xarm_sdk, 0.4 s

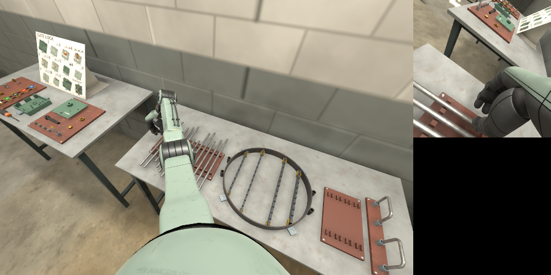R 796 221 95, -8 -13 -99, 50 85 -15, 15, tips 19 39 148, 31 74 150, 8 73 150, -13 48 80. Head -3 49. Camera 108 -4 816, 66 -4 -75, -6 -100 0
arm.set_servo_cartesian([796.0, 220.6, 94.6, -171.3, -0.1, 149.5])
arm.set_gripper_position(113)
arm.move_thumb(19.1, 38.9, 148.4)
arm.move_index(30.5, 73.6, 150.2)
arm.move_middle(8.3, 73.2, 149.5)
arm.move_ring(-13.5, 48.4, 79.9)
head.move(-3.2, 48.7)

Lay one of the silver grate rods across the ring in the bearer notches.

arm.set_servo_cartesian([796.1, 220.7, 63.6, -171.3, -0.1, 149.5])
arm.set_gripper_position(116)
arm.move_thumb(19.0, 39.0, 148.5)
arm.move_index(30.5, 73.9, 150.3)
arm.move_middle(8.3, 73.1, 149.6)
arm.move_ring(-13.5, 48.3, 79.5)
